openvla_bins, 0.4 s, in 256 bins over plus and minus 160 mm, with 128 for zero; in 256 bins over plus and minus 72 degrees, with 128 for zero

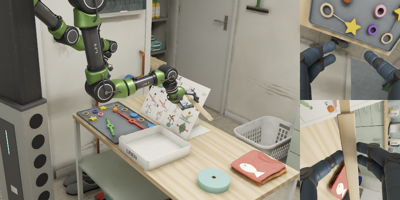R 217 14 1800, 78 35 52, 52 -82 -22, 16, tips 0 -17 144, 12 16 146, -12 16 146. L -294 -96 2184, -4 92 40, -60 30 -74, 45, tips 0 32 145, 12 -30 146, -12 -30 146. Base. Camera 964, 3 -92 -40

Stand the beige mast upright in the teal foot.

130 135 117 113 113 127 2 128 128 128 128 127 128 128 128 128 128 128 129 128 128 128 92 128 128 128 128 128 128 128 128 128 128 128 128
